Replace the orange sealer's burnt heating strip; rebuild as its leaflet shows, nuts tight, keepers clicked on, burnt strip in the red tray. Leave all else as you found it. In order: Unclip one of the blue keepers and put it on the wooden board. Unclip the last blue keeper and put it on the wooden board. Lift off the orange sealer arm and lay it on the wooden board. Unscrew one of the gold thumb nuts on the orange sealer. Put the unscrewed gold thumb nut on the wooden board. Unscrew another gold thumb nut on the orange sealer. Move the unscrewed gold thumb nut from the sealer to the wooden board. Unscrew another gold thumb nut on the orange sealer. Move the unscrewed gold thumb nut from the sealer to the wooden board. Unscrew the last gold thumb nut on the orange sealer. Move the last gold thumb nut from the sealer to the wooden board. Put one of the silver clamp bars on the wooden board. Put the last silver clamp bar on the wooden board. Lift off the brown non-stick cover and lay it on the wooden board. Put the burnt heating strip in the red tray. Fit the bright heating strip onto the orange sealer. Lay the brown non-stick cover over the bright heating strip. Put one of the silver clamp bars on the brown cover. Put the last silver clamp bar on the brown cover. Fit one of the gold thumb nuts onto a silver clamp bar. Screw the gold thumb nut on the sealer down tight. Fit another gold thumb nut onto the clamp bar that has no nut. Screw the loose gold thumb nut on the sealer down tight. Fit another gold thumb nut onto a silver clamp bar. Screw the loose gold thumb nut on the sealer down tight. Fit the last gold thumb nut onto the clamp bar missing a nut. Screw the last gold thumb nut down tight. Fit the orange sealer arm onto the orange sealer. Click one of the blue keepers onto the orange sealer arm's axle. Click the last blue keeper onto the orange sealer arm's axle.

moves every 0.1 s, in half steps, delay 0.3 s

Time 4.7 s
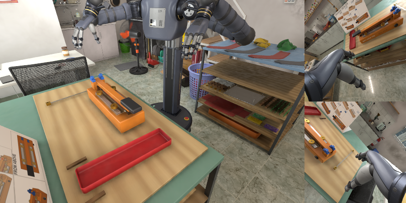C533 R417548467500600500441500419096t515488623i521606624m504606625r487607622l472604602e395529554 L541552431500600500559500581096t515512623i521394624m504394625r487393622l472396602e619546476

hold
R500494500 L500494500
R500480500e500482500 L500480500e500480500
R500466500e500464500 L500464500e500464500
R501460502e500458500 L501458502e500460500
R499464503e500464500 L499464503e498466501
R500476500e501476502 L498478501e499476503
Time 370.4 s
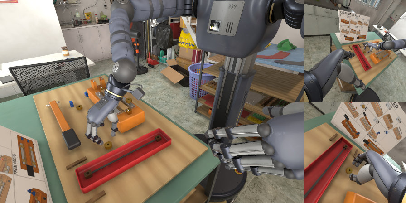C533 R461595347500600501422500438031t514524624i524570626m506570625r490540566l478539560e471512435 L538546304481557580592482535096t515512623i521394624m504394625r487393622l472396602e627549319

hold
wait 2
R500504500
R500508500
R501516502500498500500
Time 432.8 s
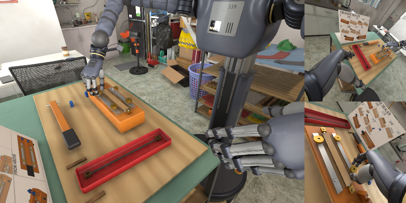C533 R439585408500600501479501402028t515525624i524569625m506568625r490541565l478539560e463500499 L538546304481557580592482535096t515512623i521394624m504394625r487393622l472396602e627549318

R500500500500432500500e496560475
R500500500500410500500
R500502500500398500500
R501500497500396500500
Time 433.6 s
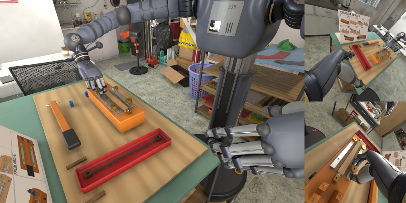C533 R439585408500600499583500444028t515525624i524569625m506568625r490540566l479539560e461519478 L538546304481557580592482535096t515512623i521394624m504394625r487393622l472396602e627548318

R497496499501468502500
R498498501501486502500
hold
hold
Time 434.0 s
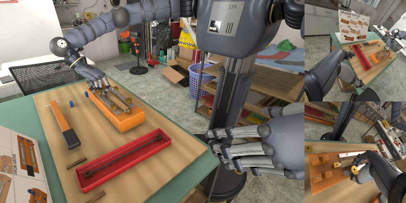C533 R440585407501600500600499496029t515525624i524569625m506568625r490540566l479539560e461519463 L538546304481557580592482535096t515512623i521394624m504394625r487393622l472396602e627549318

Rt500501500i500499500m500499500
Rt500505500i500495500m500495500
R500500500500502500500i500495500m500495500
R500500500500504500500t500504500i500495500m500495500
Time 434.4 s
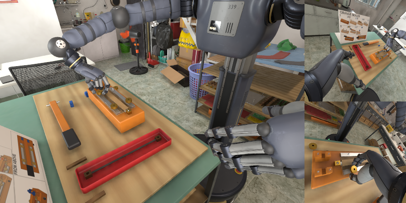C533 R439585408500600500600500500028t515525624i524568625m506568625r490540566l479539560e462518462 L538546304481557580592482535096t515512623i521394624m504394625r487393622l472396602e627549318

R501500502500508500500t500499500i500499500m500495500
R501500502500520500500t501503499i499498499m500498499
R500500500500536500500t501509498i499496499m500497498r500501498l500500498
R498500501500566500500t502513496i499494498m500496497r500500497l501500497e492494566
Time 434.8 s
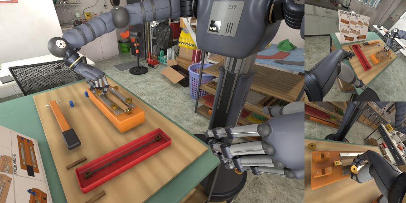C533 R440585408500600500600500496021t515527625i524564626m506563626r490540566l479539560e461518463 L538546304481557580592482535096t515512623i521394624m504394625r487393622l472396602e627549318

R499500503500592500500t502511498i499495499m500497499r500500497
R501500502498602501500t502509498r500500497l501501497
R501500502498604501500t503510498m500496499r500500497e508486607
R501500502498604501500t503511497i499494498r500500497l500500498
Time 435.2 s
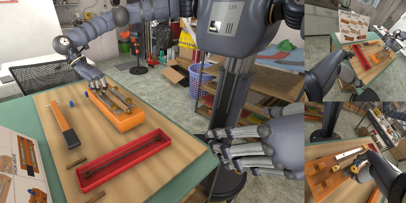C533 R439585407499600501587501451018t514530624i524564625m506563625r490540564l479539557e460518477 L538546304481557580592482535096t515512623i521394624m504394625r487393622l472396602e627549318

R501500502498600501500t503512497m500495498r500500497l500500498e513470575
R501500502498584501500l500500498
R503500501498566501500r500501497l500501498e507466530 Le503498501
R503500501498558501500
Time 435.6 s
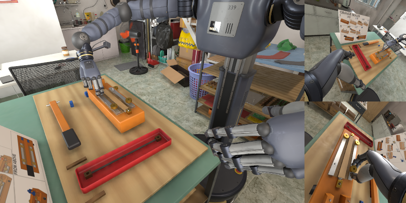C533 R439585408499600501527501404018t514530624i524564625m506563625r490540560l479540554e463513497 L538546304481557580592482535096t515512623i521394624m504394625r487393622l472396602e627548318

R502500499500556500500
R503500501500554500500r499501499l500501499
R503500501500552500500e501502506
R502500499500552500500
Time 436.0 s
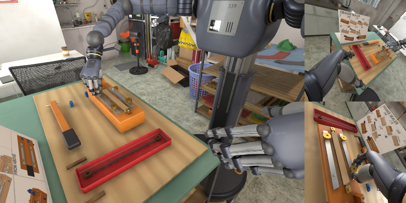C533 R439585408500600501480501402018t514530624i524564625m506562625r490541557l479541552e464507502 L538546304481557580592482535096t515512623i521394624m504394625r487393622l472396602e627548318

R502500499501558502500t504511497i499493498r500501499l500500499
R502500499501568502500
R502500499501578502500
R501500497501588502500
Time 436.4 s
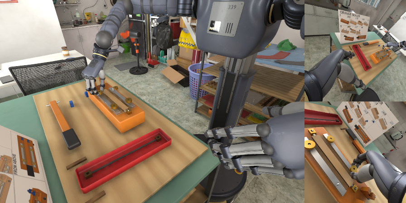C533 R439585408500600500442501419018t514530624i524564625m506563625r490542557l478542551e464508502 L538546304481557580592482535096t515512623i521394624m504394625r487393622l472396602e627548318

R501500497501598502500e483510427
R501498497501604502500
R500498496501604502500
R498500496501604502500e495522407
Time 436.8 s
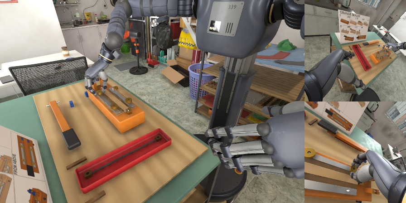C533 R439585408501600500404501472018t515530624i524564625m506562625r490542556l478542551e461512493 L538546304481557580592482535096t515512623i521394624m504394625r487393622l472396602e627548318

R499498498501604502500
R499498498503606501500e506522415
R499500498503606501500
R499500498503604501500e511498424
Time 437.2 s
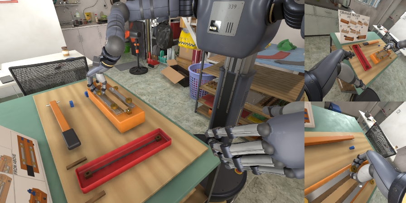C533 R440585408500600499413500548018t514529624i524563625m506562625r490542556l478542551e460516474 L538546304481557580592482535096t515512623i521394624m504394625r487393622l472396602e627548318

R499500498502600499500e510472426
R497498499502568499500e508474452
R497498499500528500500
hold
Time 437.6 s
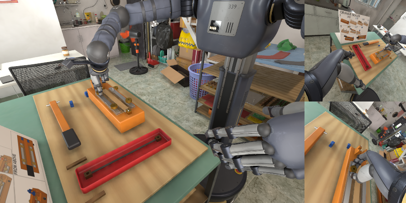C533 R440585408500600500473500596018t514529624i524563625m506562625r490542556l478542551e462516458 L538546304481557580592482535096t515512623i521394624m504394625r487393622l472396602e627548318

hold
R497498499503496501500t503511498i499495499m499496499r500501500
R497498499503486501500t501504499i500498499m500499499e499484498
R498498501500450500500t500499500i500501500m500501500r500499500e493464517
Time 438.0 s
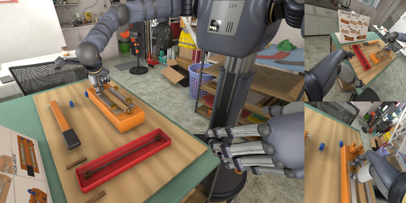C533 R440585408500600499485500599018t514529624i524563625m506562625r490542556l478542551e463515456 L538546304481557580592482535096t515512623i521394624m504394625r487393622l472396602e627548318

R496498502500414500500t500498500i500501500m501502500r500499500
R498498501500398500500t500497500i500502500m500503500
R500500500500396500500t500497500i500503500m500503500
R500500500500398500500i500502500
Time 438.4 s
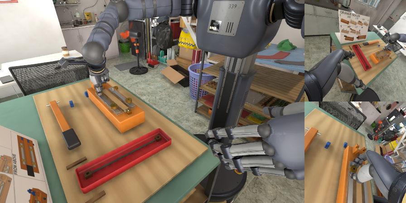C533 R439585408499600500451500587022t515528624i524565625m506564625r490542556l478542551e461510460 L538546304481557580592482535096t515512623i521394624m504394625r487393622l472396602e627548318

R500500500502398499500
R500500500500396500500m500502500r500498502l500499501e501480581
R501498502500396500500i500501500r500499506l501498505
R501498502500398500500r500499506l500499504
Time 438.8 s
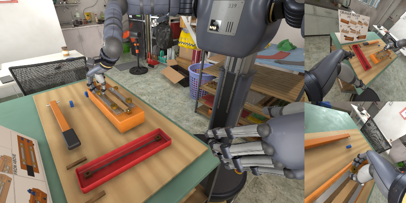C533 R439585407500600501403500525027t514525624i524568625m506567625r490542556l478542551e460506475 L538546304481557580592482535096t515512623i521394624m504394625r487393622l472396602e627548318

R498498501499400498500l501499506e513488579
R498500501499408498500r500500502
R498500501497418499500r500500502l501499503
R498502501499428498500r500500502l500500502e507474517
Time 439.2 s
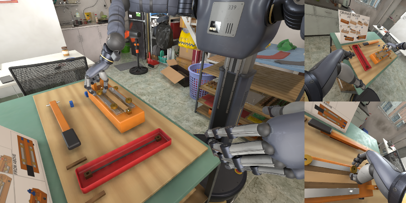C533 R440585408500600501414501449028t514525624i524568625m506569625r490540562l478540556e462502493 L538546304481557580592482535096t515512623i521394624m504394625r487393622l472396602e627548318

R497498499499444498500r500500502
R497496499498454501500r500500502l500500501
R496500502500458500500e500498500
R496500502500458500500e498524505
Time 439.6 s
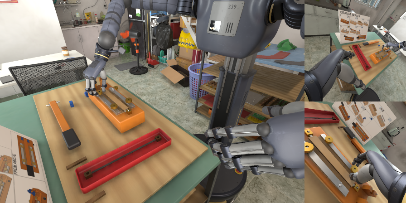C533 R440585408500600501453501411029t514525624i524569625m506569625r490540565l479539559e463498498 L538546304481557580592482535096t515512623i521394624m504394625r487393622l472396602e627548318

R498500501500454500500e500548516
R498500501500448500500e499560512
R500500500500444500500e499560503 Le497504499
R502500499500442500500e499556489
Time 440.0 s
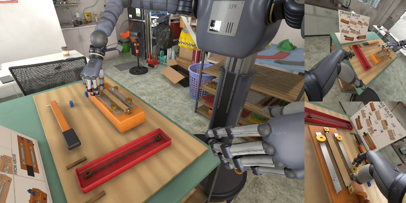C533 R439585408499600501485501401029t514525624i524569625m506569625r490540566l479539560e463502499 L538546304481557580592482535096t515512623i521394624m504394625r487393622l472396602e627548318

R500500500500428500500e495556469 Le501498502
R501502502500408500500
R500500500499398498500
R498498496500396500500
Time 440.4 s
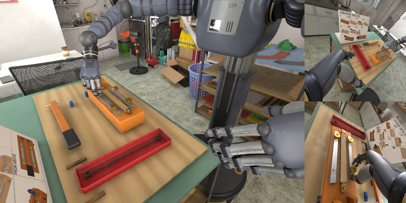C533 R439585408499600501532501405029t514525624i524569625m506569625r490540566l479539560e463514497 L538546304481557580592482535096t515512623i521394624m504394625r487393622l472396602e627548319

R501500497500394500500e494506387
R502498499503396501500
R499496498503420501500e507490408
R497498499501448502500
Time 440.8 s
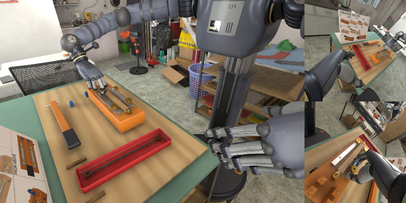C533 R440585408500600499590499456029t514525624i524569625m506569625r490540566l479539560e461520477 L538546304481557580592482535096t515512623i521394624m504394625r487393622l472396602e627549318

R498500501502472504500
hold
hold
R498498501500500500500
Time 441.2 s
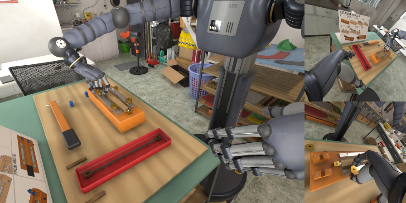C533 R440585407500600500600500499029t514525624i524569625m506569625r490540566l479539560e462519463 L538546304481557580592482535096t515512623i521394624m504394625r487393622l472396602e627548319

hold
Rt501503500i500498500m500498500
R500500500t501505500i500495500m500495500
hold
R500500500500502500500t500499500i500495500m500495500
R500500500500506500500t500499500i500495500m500499500
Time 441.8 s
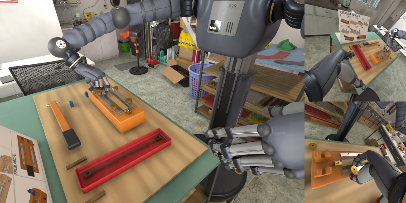C533 R439585408500600500600500499026t515526624i524567625m506568625r490540566l479539560e462519463 L538546304481557580592482535096t515512623i521394624m504394625r487393622l472396602e627548318

R500500500500518500500t500502500i500499500
R500500500500532500500t501508499i499498499m500497499r500500499l500500499
R498500501500560500500t501511497i499497498m500495498r500500497l501500497e492496561
R498500501500588500500t501509498i499496499
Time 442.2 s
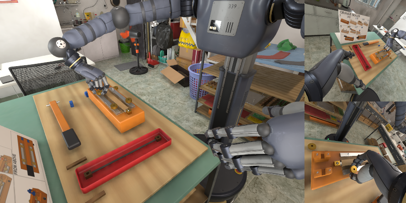C533 R440585408500600500600500495022t515526625i524563626m506564626r490540566l479539560e461519464 L538546304481557580592482535096t515512623i521394624m504394625r487393622l472396602e627548318

R500500500498600501500t501510498i499494499m500494498r500500497l501501497
R500500500498602501500t501510497i499493498r500500497l501500497e508486607
R498500501498604501500t501512497i499493498m499493498r500500497l500500498
R498500501498604501500t501513497r500500497l500500498e513466584
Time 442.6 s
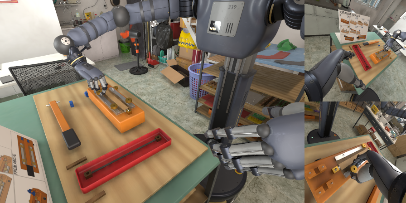C533 R439585408500600501584501446019t515529624i524563625m507564625r490540563l479539557e461518482 L538546304481557580592482535096t515512623i521394624m504394625r487393622l472396602e627549318

R498500501498588501500m499493497r500500497l500500498
R498500501498568501500m500493497l500501498
R498500501498558501500r500501498l500501498
R500500500500556500500
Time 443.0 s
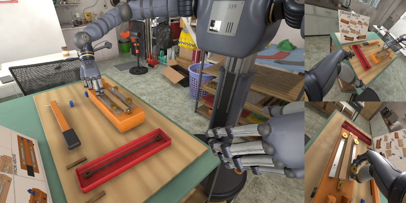C533 R439585408500600501522501403018t515529624i524562625m506563625r490540559l479540554e463512499 L538546304481557580592482535096t515512623i521394624m504394625r487393622l472396602e627549318

R500500500500556500500
R500500500500556500500r499501499l500501499
R500500500500554500500e502510504 Le498500501
R500500500500558500500t502509497i499495498m500495498r499501499
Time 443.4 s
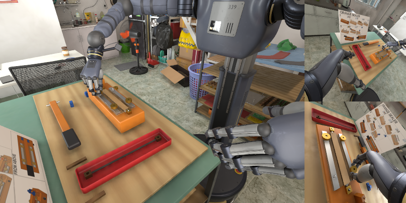C533 R439585408500600501478501403018t514529625i524562625m506563625r491541557l479541552e464507502 L538546304481557580592482535096t515512623i521394624m504394625r487393622l472396602e627549318

R500500500500570500500t503510497m500494498r500502499
R500500500498578501500t502509498m500494498
R500498500498588501500t502510498e488512457
R500498500500598500500t502511497i498494498
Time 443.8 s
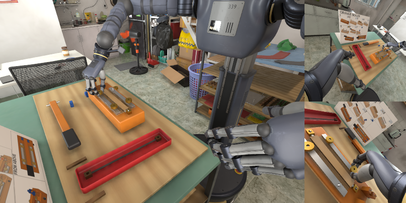C533 R439585408500600501438501422018t514529624i524563625m506564625r490542556l478542551e464510501 L538546304481557580592482535096t515512623i521394624m504394625r487393622l472396602e627549319

R500500500500602500500t502513496i498493498m500493497
R500500500503604501500e489516408
R500498500503606501500
R500498500502606499500e500518411
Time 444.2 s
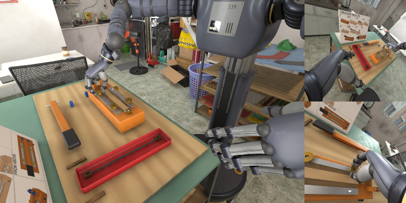C533 R439585408500600499402500479019t515529624i524563625m506564625r490543556l478542551e461514489 L538546304481557580592482535096t515512623i521394624m504394625r487393622l472396602e627549318

R500498500500604500500
R500498500502604499500e509516420
R502500499502604499500e511494424
R502500499500602500500e510470431
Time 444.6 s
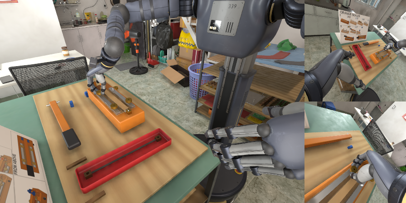C533 R439585408500600499417500556018t515529624i524562625m506563625r490543556l478542551e461519470 L538546304481557580592482535096t515512623i521394624m504394625r487393622l472396602e627549318

R502498499500572500500e507468451
R500498500500530500500
R500498500
hold
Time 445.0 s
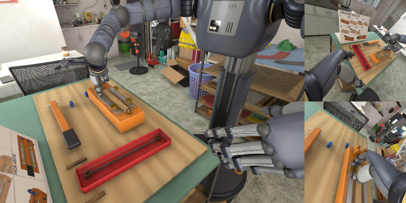C533 R439585408499600500478500598018t515529624i524562625m506563625r490543556l478542551e463515456 L538546304481557580592482535096t515512623i521394624m504394625r487393622l472396602e627549319

hold
hold
hold
R500496500
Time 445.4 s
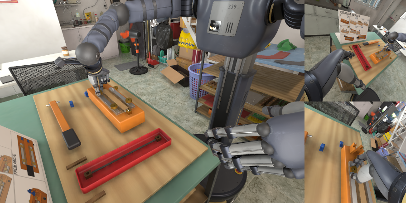C533 R439585408499600500484500599018t515529624i524562625m506563625r490543556l478542551e463514455 L538546304481557580592482535096t515512623i521394624m504394625r487393622l472396602e627549319

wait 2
R502496499500498500500t502508498i499496499m500495498
R502496499500488500500t500502500i500499500m500499500e498484501
R500498500500452500500t500499500i500501500m500501500e494466515
R500498500500414500500t500498500i500502500m500502500
R500498500500398500500t499497500i500503500m500503500
R501500502502398499500t499497500
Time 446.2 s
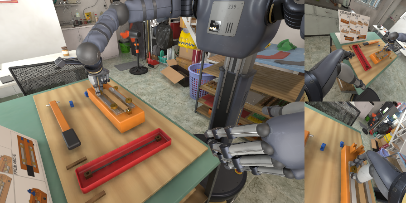C533 R439585408499600500475500597020t515528624i524563626m506564626r490543556l478542551e462511457 L538546304481557580592482535096t515512623i521394624m504394625r487393622l472396602e627549318

R501500502502398499500t500499500
R500500500499398498500i500502500m500501500r500498504l500500502
R500500500499398498500l500499503e500482584
R501500502500396500500r500498507l501498506
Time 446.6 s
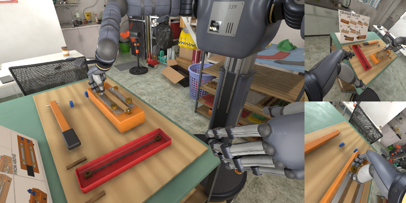C533 R439585407500600501415499553026t514525624i524566626m506567626r490543556l478542551e460506470 L538546304481557580592482535096t515512623i521394624m504394625r487393622l472396602e627549318

R501500502498396501500i500501500e510486590
R499500503499400498500r500500504l500500503
R498500501499410498500r500500502l500500502
R498502501499418498500r500500502l500500502e510484535
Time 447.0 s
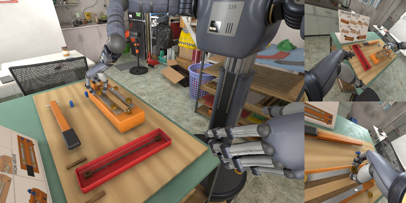C533 R440585407500600501403500476027t515526624i524568626m506568626r490541562l479540556e461502489 L538546304481557580592482535096t515512623i521394624m504394625r487393622l472396602e627549319

R498500501499428498500
R496498500497444499500
R496498500497456499500
R497500499500458500500
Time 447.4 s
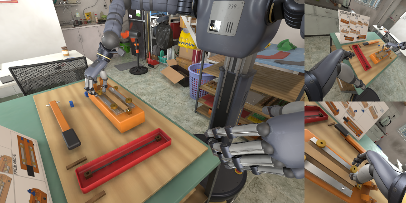C533 R440585408500600502440501420028t515526624i524569626m506568626r490541565l478540559e463499498 L538546304481557580592482535096t515512623i521394624m504394625r487393622l472396602e627549319

R497500499500458500500e499520507
R497500499500456500500e500546516
R499500503500450500500e500560516
R501500502500444500500e501562506 Le503498501
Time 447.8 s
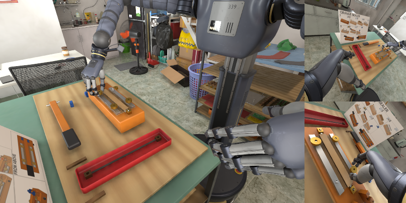C533 R440585407500600501472501404028t515525624i524569626m506568626r490541565l478540559e463498498 L538546304481557580592482535096t515512623i521394624m504394625r487393622l472396602e627549319

R499500503500442500500e500554496
R500500500500428500500e495560471
R499500498500410500500
R502502499500400500500
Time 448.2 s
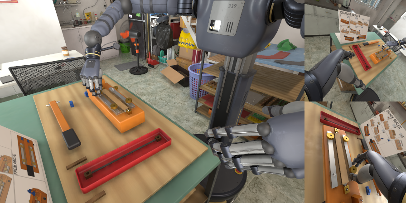C533 R439585408500600501510501401028t515525624i524569626m506568626r490541565l478540559e463511499 L538546304481557580592482535096t515512623i521394624m504394625r487393622l472396602e627549318

R501500497500396500500
R499498498500396500500e493506390
R500500500501396502500
R499498498503416501500e507490403
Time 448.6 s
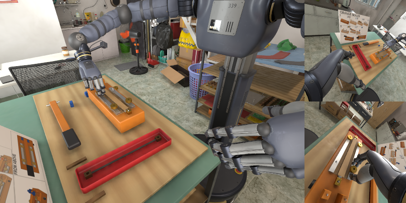C533 R439585408500600500571500430028t515525624i524569626m506568626r490541565l478540559e461519483 L538546304481557580592482535096t515512623i521394624m504394625r487393622l472396602e627548319

R499498498503444501500
R498498501502470504500
hold
R498498501501498502500
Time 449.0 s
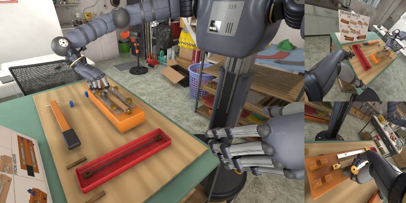C533 R440585407501600499600499490028t515525624i524569626m506568626r490541565l478540559e461519464 L538546304481557580592482535096t515512623i521394624m504394625r487393622l472396602e627548319

hold
Rt500502500i500498500m500498500
R500500500t500505500i500494500m500494500
Rt500505500
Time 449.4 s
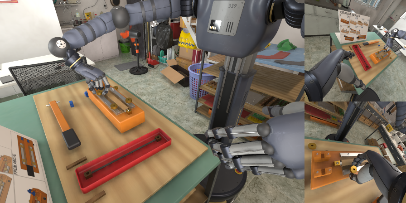C533 R439585407500600500600500499028t515525624i524569626m506568626r490541565l478540559e462518462 L538546304481557580592482535096t515512623i521394624m504394625r487393622l472396602e627548319

R499500503500502500500t500505500i500494500m500494500
R500500500500504500500t500501499i500498499m500499499
R500502500500516500500t501506498i499496498m500497498
R498502501500530500500t501511497i499494498m500495497r500500497l500500498
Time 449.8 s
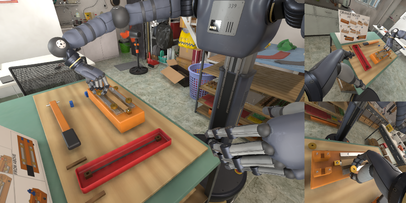C533 R439585407499600500600501499021t515528625i524565626m506563626r490541565l478540559e462518463 L538546304481557580592482535096t515512623i521394624m504394625r487393622l472396602e627548319

R498500501500556500500t502514496i499493498m500494497l501500497
R499500503500586500500m499494498r500500497e492494591
R501500502498600501500r500500497l501501498
R501498502498604501500t503512497i498493498l500500498
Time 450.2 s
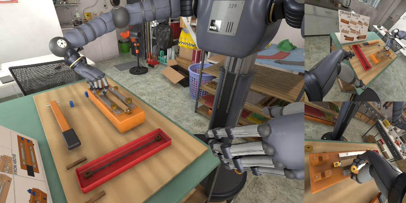C533 R439585407499600500598501481019t514529624i524563625m507562625r490541564l478540558e461519470 L538546304481557580592482535096t515512623i521394624m504394625r487393622l472396602e627548319

R501500502497604499500r500500497l500500498e511482601
R500500500498604501500
R500498500498590501500r500501497l500501498e512464560
R501500502498570501500
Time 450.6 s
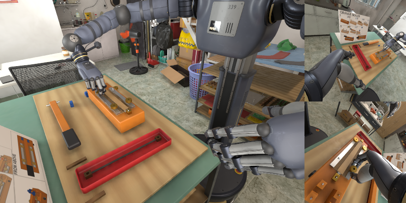C533 R439585408499600501558501419018t514530624i524563625m506562625r490541561l479540555e462516492 L538546304481557580592482535096t515512623i521394624m504394625r487393622l472396602e627549318

R500500500498560501500
R502500499500556500500r499501498l500501498
R503500501500554500500
R503500501500552500500e501496506
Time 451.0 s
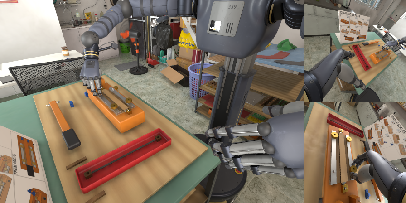C533 R439585408499600501499501400018t514529624i524564625m506562625r490541558l479541553e464509501 L538546304481557580592482535096t515512623i521394624m504394625r487393622l472396602e627549318

R502500499500554500500
R502500499500556500500
R502500499500566500500
R502500499500576500500
